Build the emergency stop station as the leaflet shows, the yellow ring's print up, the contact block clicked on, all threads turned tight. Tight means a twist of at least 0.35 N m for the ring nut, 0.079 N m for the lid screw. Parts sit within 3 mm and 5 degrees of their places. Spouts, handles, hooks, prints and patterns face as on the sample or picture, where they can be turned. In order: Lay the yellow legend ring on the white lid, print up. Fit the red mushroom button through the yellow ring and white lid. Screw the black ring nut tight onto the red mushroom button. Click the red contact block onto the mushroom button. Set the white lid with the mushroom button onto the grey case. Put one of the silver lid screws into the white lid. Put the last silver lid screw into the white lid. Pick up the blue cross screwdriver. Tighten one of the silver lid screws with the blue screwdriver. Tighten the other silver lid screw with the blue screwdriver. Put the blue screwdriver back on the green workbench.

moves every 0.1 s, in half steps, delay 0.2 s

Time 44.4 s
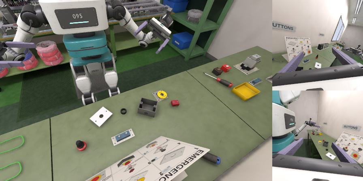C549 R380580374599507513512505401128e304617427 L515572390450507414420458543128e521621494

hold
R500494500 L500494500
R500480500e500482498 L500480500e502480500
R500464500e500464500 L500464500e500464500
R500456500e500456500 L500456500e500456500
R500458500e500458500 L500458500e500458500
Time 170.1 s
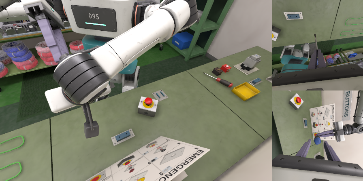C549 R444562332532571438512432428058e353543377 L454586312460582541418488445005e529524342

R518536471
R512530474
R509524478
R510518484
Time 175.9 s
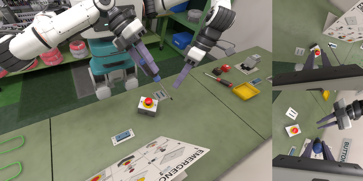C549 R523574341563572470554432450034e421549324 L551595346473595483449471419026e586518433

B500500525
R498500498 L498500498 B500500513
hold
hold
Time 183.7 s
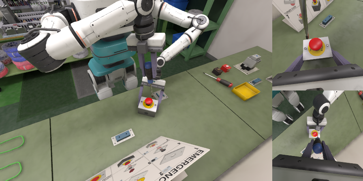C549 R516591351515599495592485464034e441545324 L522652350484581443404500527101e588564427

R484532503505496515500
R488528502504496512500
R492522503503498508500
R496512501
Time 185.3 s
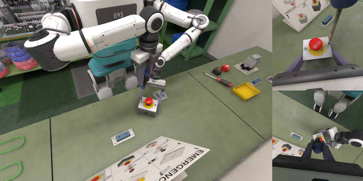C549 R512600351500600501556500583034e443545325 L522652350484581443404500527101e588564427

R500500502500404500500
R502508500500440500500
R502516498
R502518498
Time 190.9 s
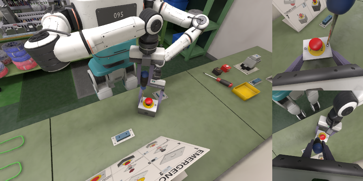C549 R512601351500600500600500510034e443546324 L522652350484581443404500527101e588564427

R502500502502392500500
R500498500502392500500
R500498500500392500500
R500500502500390500500
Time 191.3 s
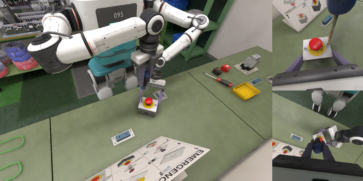C549 R513601351500600501561500579034e444547325 L522652350484581443404500527101e588564427

R500502502500398500500
R500510500500436500500
R500518500500486500500
R500514500500542500500
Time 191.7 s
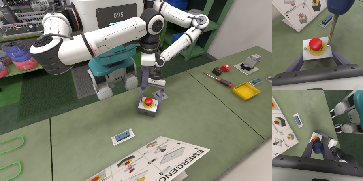C549 R513602352499600500497500600034e444549325 L522652350484581443404500527101e588564427

R498506498500586500500
R498506498500606500500
R498504498500610500500
R500504500500612500500
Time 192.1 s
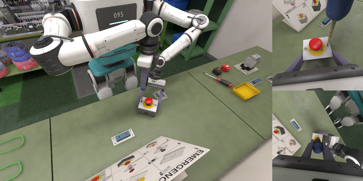C549 R513603351500600500547500588034e444549325 L522652350484581443404500527101e588564427

R500504500500612500500
R500504500500610500500
R498504500500610500500e496494499
R498504500500610500500
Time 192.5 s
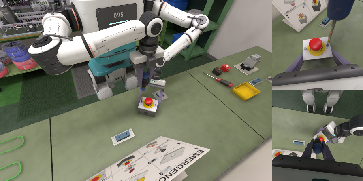C549 R512603351500600500597500525034e443548324 L522652350484581443404500527101e588564427

R498504500500610500500
R500504500500612500500
R500504500500612500500
R500504500500610500500
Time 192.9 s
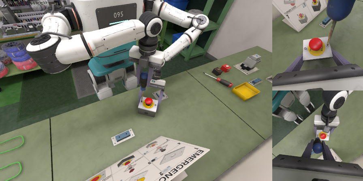C549 R512603351500600500584500446034e443547324 L522652350484581443404500527101e588564427

R500504502500610500500
R500504502500612500500e498490500
R500504502498610500500
R500504502500610500500
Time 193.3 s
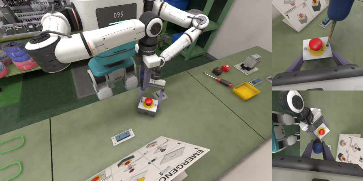C549 R512603352500600500518500402034e443546324 L522652350484581443404500527101e588564427

R500504500500610500500
R502504500500612500500
R502504500498612500500
R502504500498610500500
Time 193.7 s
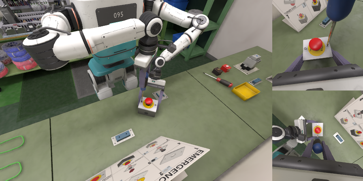C549 R512603352500600500440500420034e443544325 L522652350484581443404500527101e588564427

R502504500498610500500
R502504500500612500500
R502504500500604500500
R500504500500564500500
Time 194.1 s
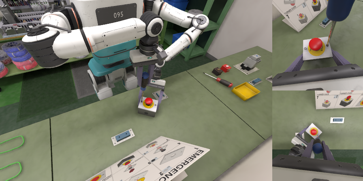C549 R513603352499600500401499490034e443542325 L522652350484581443404500527101e588564427

R500504500500524500500
hold
hold
R500494500
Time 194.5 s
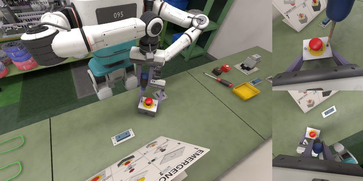C549 R513603352500600500402500518034e443542325 L522652350484581443404500527101e588564427

R500486500500494500500
R500486500500454500500
R500494500500414500500
R498498500500396500500
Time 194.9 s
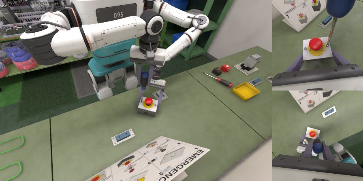C549 R513601352500600500400500504034e443541325 L522652350484581443404500527101e588564427

R498500500500392500500
R500500498500390500500
R500500498500390500500
R498500500500392500500
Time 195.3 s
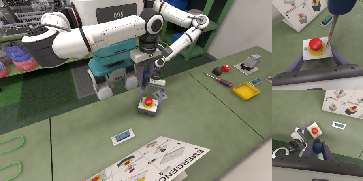C549 R512601352499600500428499431034e443543325 L522652350484581443404500527101e588564427

R498500500502392500500
R500500498502390500500
R500500498500390500500
R500498498500392500500
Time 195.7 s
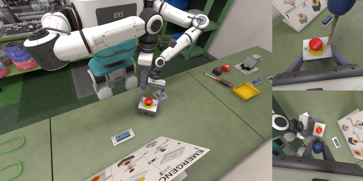C549 R512601352500600500502500400034e443545325 L522652350484581443404500527101e588564427

R500498500500392500500
R500500500500390500500
R502502500500390500500
R502500500500392500500
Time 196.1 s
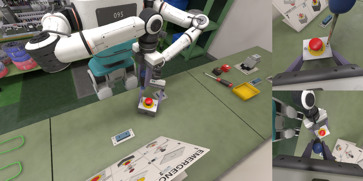C549 R512601351500600500575500433034e443547324 L522652350484581443404500527101e588564427

R502498498500392500500
R502500498500390500500
R500500500500390500500
R500500502500392502500
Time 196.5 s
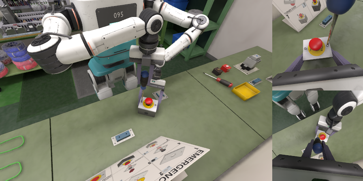C549 R512601351500600500600500509034e443548325 L522652350484581443404500527101e588564427

R500500500500392502500
R502500500502390500500e498490500
R502500500502390500500e496474501
R500498500500392500500
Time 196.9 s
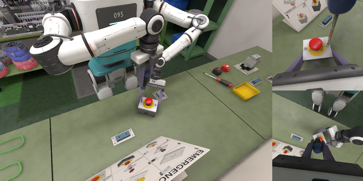C549 R513601351500600501561500579034e444548325 L522652350484581443404500527101e588564427

R500500502500400500500
R500510502500436500500
R500518500500484500500
R500514500500542500500
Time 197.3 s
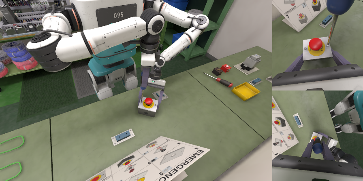C549 R513602351499600500498500600034e444547325 L522652350484581443404500527101e588564427

R498506500500586500500
R498506498500606500500
R498504498500610500500
R498504498500612500500
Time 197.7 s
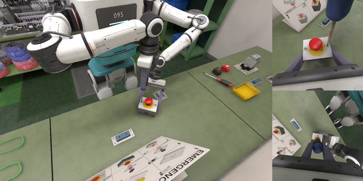C549 R513603351500600500547500588034e443547325 L522652350484581443404500527101e588564427

R500504500500610500500
R500504500500610502500
R500504500500610500500e498488500
R498504500500612500500
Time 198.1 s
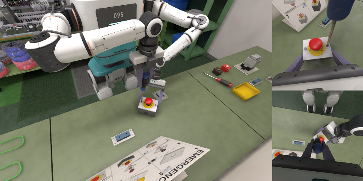C549 R513603351500600500597500526034e443546325 L522652350484581443404500527101e588564427

R498504500500612500500
R498504500500610500500
R498504500500610500500
R500504502500610500500
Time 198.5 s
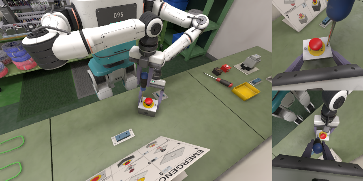C549 R512603351500600500585500447034e442544325 L522652350484581443404500527101e588564427

R500504502500610500500
R500504502500612500500
R500504500500612500500
R500504500500610500500
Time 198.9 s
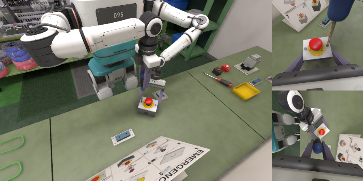C549 R512604352500600500518500402034e442542325 L522652350484581443404500527101e588564427

R500504500500610500500
R502504502498610500500e498482502
R502504502498610500500
R502504500500612500500
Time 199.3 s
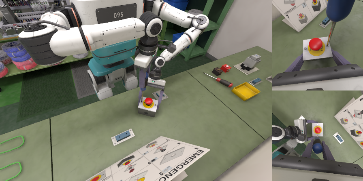C549 R512604352500600500441500419034e442540325 L522652350484581443404500527101e588564427

R502504498500612500500
R502504500500610500500
R502504500498602500500
R500504500500566500500
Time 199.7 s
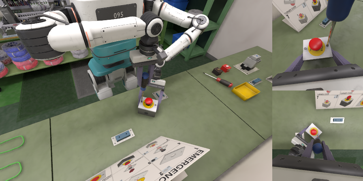C549 R513604352499600500401499489034e442537326 L522652350484581443404500527101e588564427

hold
hold
hold
R500494500
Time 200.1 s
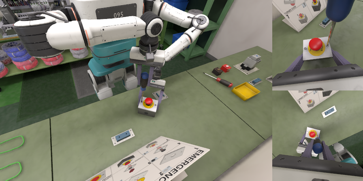C549 R513604352500600500402500517034e442536326 L522652350484581443404500527101e588564427

R500486500500494500500
R500486500500456500500
R500494500500414500500
R500498500500396500500
R498498500500392500500
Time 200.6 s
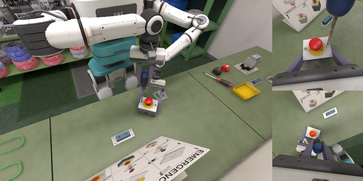C549 R512602352499600500400499494034e442536326 L522652350484581443404500527101e588564427

R498500500500392500500
R500500500500392500500
R500500498500392500500
R500500498500390500500
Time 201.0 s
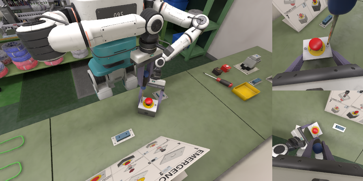C549 R512601352499600500435500424034e443539325 L522652350484581443404500527101e588564427

R498500498502390500500
R498500498502392500500
R500500498500392500500
R500500500500392500500
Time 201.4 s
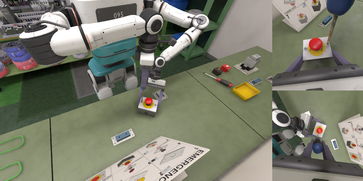C549 R512601352500600500512500401034e442542325 L522652350484581443404500527101e588564427

R502500500500392500500
R502500500500392500500e500500500
R500500500500392500500
R500500500500390500500
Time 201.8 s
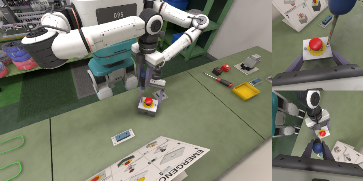C549 R512601351500600500581500441034e443543325 L522652350484581443404500527101e588564427

R502500498500390500500
R502500498500392502500
R502500500500392502500
R502500502502392500500
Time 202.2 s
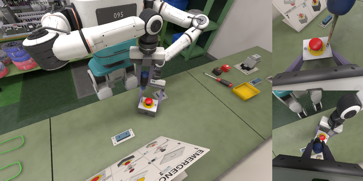C549 R512602351500600500598500519034e443545325 L522652350484581443404500527101e588564427

R500498502502392500500
R500498500500392500500
R500500502500390500500
R500502502500398500500
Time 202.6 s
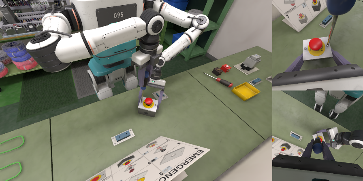C549 R513601351499600501554500584034e444547325 L522652350484581443404500527101e588564427

R500510500500436500500
R500518500
R500514500
R500506500500500500500
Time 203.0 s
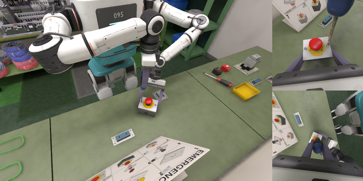C549 R513603352499600500497500600034e444548325 L522652350484581443404500527101e588564427

hold
hold
R498506498500548500500
R498506498500592500500
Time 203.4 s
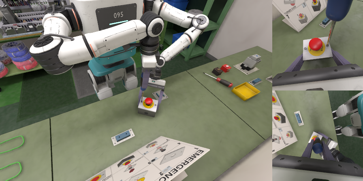C549 R513603352499600500497500600034e444548325 L522652350484581443404500527101e588564427

R498506498500608500500
R500504498500610500500
R500504500500612500500
R498504500500612500500
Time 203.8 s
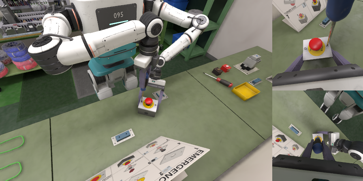C549 R513604351500600500565500576034e443548324 L522652350484581443404500527101e588564427

R498504500500610500500e496492499
R498504500500610500500
R500504500500612500500
R500504500500612500500
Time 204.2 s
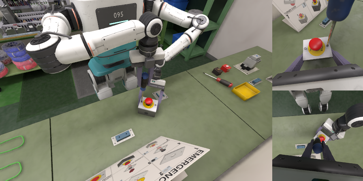C549 R512604351500600500600500504034e443547324 L522652350484581443404500527101e588564427

R500504500500610500500
R498504500500610500500
R498504500500610500500
R500504502500612500500e498490500
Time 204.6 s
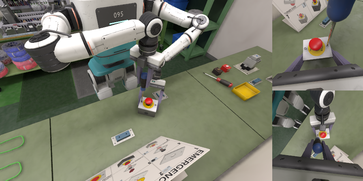C549 R512604351500600500571500429034e443546324 L522652350484581443404500527101e588564427

R500504502500612500500
R500504502500610500500
R500504502500610500500
R500504502500610500500
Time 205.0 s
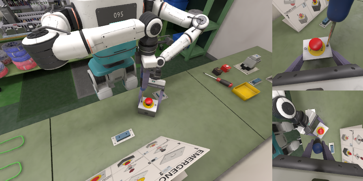C549 R512604352500600500496500400034e443544325 L522652350484581443404500527101e588564427

R502504502500610500500
R502504500500612500500
R502504500500612500500
R502504500500610500500e503484504
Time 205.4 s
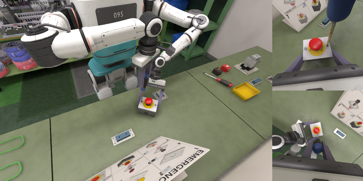C549 R512604352500600500424500435034e443542325 L522652350484581443404500527101e588564427

R502504500500610500500
R502504500498604500500
R500504500500566500500
R500504500500524500500
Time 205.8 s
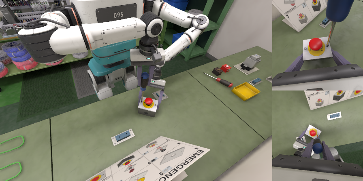C549 R513604352499600500400499509034e443539325 L522652350484581443404500527101e588564427

hold
hold
R500494500
R500486500500494500500
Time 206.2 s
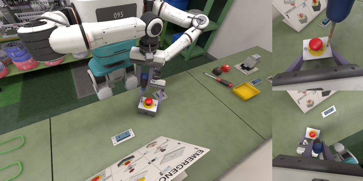C549 R513604352500600500402500519034e443539325 L522652350484581443404500527101e588564427

R500486500500456500500
R500492500500414500500
R500498500500396500500
R498500498500392500500
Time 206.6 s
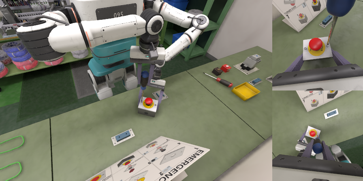C549 R513602352500600500401500486034e443539325 L522652350484581443404500527101e588564427

R498500500500390500500
R498500500500390500500
R500500500500392500500
R500500498502392500500
